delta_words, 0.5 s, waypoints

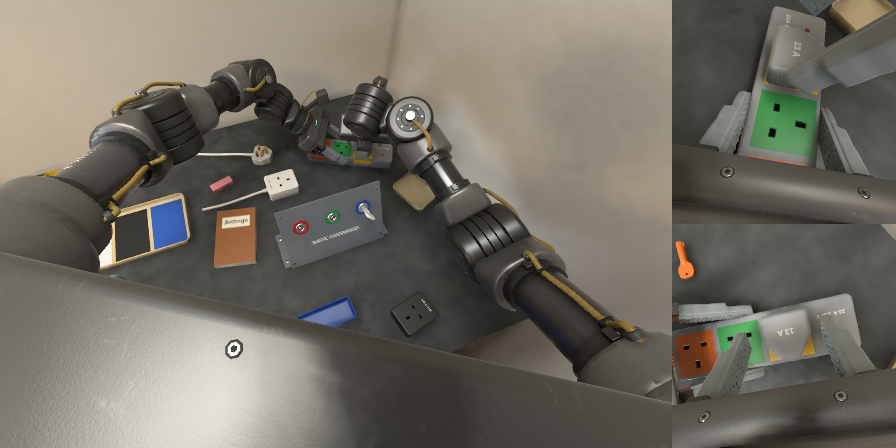R 70 554 542, 6 86 51, 99 -1 -11, 66. L 22 602 554, 78 62 -9, -11 0 -99, 61. Base. Camera 628, 0 88 48, 100 0 0

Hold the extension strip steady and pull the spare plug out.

R right 1 down 2 away 2 tipaway 0 L left 2 down 19 near 2 tipnear 1 tipleft 2 close 13
